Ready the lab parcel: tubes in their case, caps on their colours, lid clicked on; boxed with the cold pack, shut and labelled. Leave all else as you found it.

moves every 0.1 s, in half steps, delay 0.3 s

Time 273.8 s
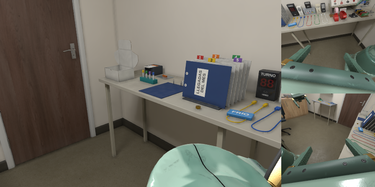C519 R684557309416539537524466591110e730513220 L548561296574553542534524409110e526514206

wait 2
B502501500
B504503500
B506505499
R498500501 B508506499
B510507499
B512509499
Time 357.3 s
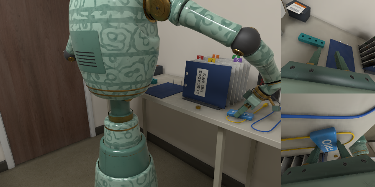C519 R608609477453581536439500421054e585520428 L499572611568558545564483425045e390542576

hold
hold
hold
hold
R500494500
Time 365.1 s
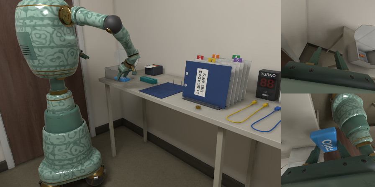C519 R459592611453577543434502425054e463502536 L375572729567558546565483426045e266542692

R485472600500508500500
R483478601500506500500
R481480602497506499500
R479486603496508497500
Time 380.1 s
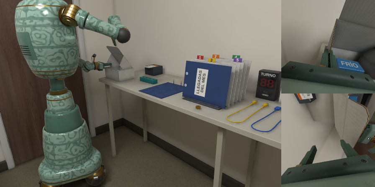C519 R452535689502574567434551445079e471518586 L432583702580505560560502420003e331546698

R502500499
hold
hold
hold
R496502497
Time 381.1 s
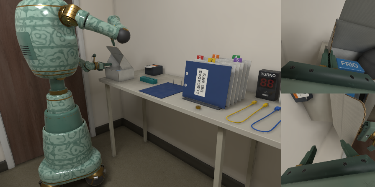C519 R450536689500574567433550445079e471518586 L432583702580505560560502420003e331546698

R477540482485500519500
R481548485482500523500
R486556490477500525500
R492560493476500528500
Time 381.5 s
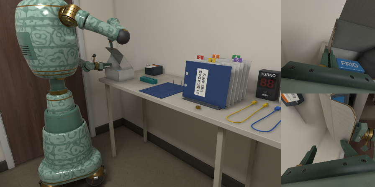C519 R445543685494578562429540442079e471520585 L431583702580505560560502420003e330546698

R499562498476500528500
R504562503475500529500
R511558508474500532500
R515554512475500531500
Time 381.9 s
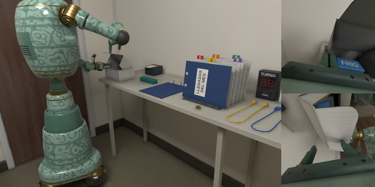C519 R443554683477584549423515438079e470521586 L432583702580505560560502420003e330546698

R518548513476500528500
R518540513477500525500 L499500498500500500517
R515526512484500517500 L499500498
R509518509490500512500
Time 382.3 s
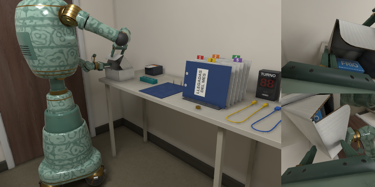C519 R445566685456584532424484437079e467523594 L432583702579505561561502420003e331546698

L489500492
R500506500 L477498482
R496508497503502496500 L458498468
R495512496505502493500 L444496457
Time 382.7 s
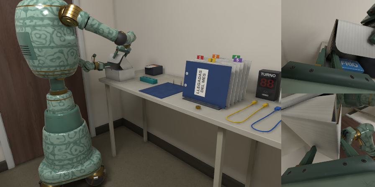C519 R448570687446581523427468439080e465523603 L431583702579505560560502420020e331546698

R492518493509500486500 L437496452
R490522489514500479500 L439496453
R487528489518500475500 L454496463e469508493
R487530489521500471500 L470496477
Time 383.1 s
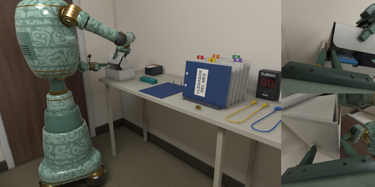C519 R447571687448582525426471439080e465524601 L423582696579506561561502420020e324548698

R490530489523500470500 L487498489
R490530489523500470500
R491528491520500474500 L500500500
R493524495516498478500
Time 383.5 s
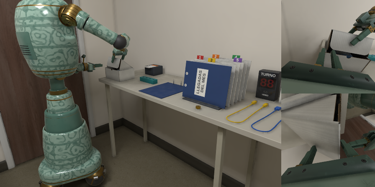C519 R445576685466586539423497437080e464528592 L413581687579506561561502420020e317551697

R495518496512498485500
R496512497508500489500
R499506498
hold
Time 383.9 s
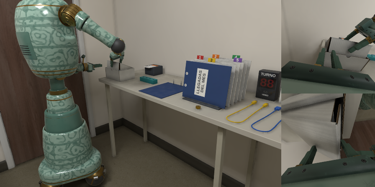C519 R443581684480584550424519438080e462533584 L413581687579505561561502420020e316551696

hold
R496502497497500504500 L500500504495500507500
R493502495493500508500 L498498510488498515500
R487504489489500513500 L497496520478496527500
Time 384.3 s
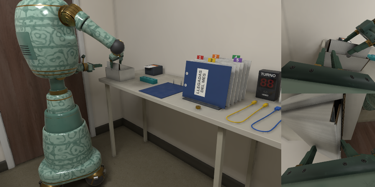C519 R443582683484583553425525439080e461535582 L413581687579505561561502420020e316551696

R484506486488500515526 L493496526468494539525
R485508488488500515500 L491496534463498551500e495468543
R486512490490498512520 L489492540461502554500e501456554
R487516493493498508500 L488486547463512551500
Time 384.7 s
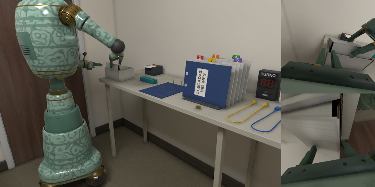C519 R442583682480584550424518438079e462534583 L412581690577519561562501421020e315549699

R490520494 L489480553468522542500
R491518496 L494474557475530522500
R494516497 L500470556482536500500
R494512497 L504470552491534482500
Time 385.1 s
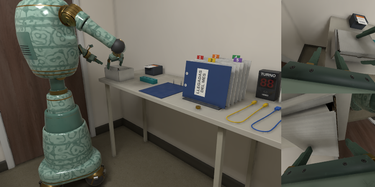C519 R439585680472585544423508437110e462534584 L410579700562565545557503418045e314540710

R496508497 L506474542496530471500
R496500497 L507482530498522474500
R499492498 L505488518499514480500
R509478500501502497500 L504496507
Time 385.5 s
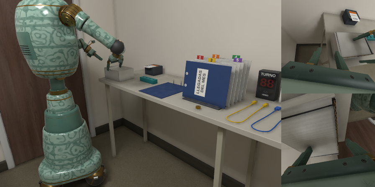C519 R439588680472585544423508437110e461535583 L411573711571566522535493407045e305524722

R522466504505504488500
R545462508509504479500
R568466510512506471500e507490487
R587476511515508463500
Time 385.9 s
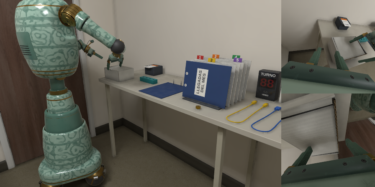C519 R440585680474586545423509437110e461534583 L412571714580558514526489404045e299522724

R600486514516508458460
R607494514516508458460
R608500512516508458460
R608504512515508460460
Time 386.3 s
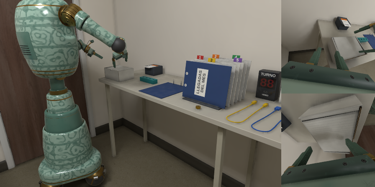C519 R453579682493585552424529442110e463532581 L412571715580558515526489404045e299522723

R605510511512508462472
R603518512510508463500
R600522511510508463500
R589524510509508466500
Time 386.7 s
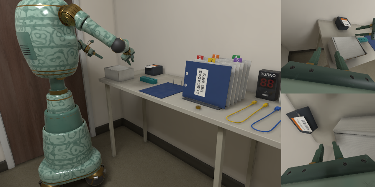C519 R478579685523575562435560452028e463532579 L412571714580558515526489404045e299522723

R575522510509506470500
R554516508507504478500
R531512504504504487500
R512506501
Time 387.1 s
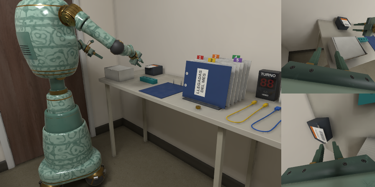C519 R498584688544562565450577460028e461535582 L412571714580558515526489404045e299522723

hold
R500500500
hold
hold
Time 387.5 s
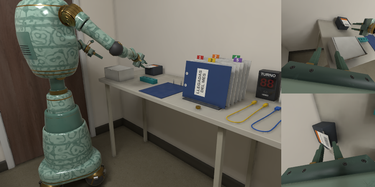C519 R504586689550557566456582463028e458537585 L412571714580558515526489404045e299522723

hold
R497498504
R497500506500502500500
R495500512500504500500
R495500516500506500500
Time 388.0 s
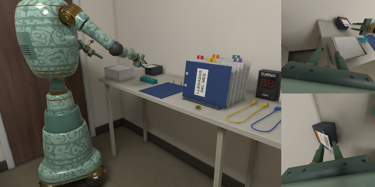C519 R504586689550557565456582463028e458538585 L412571714580558515526489404045e299522723

R494500519500508500500
R492502520500508500500
R496502513
R498500510500504500500
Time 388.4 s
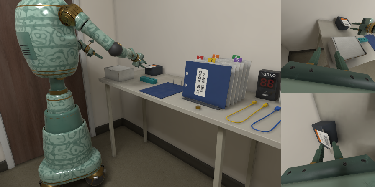C519 R504587692552557564454582465028e457539588 L412571714580558515526489404045e299522723

hold
R500500500
hold
hold
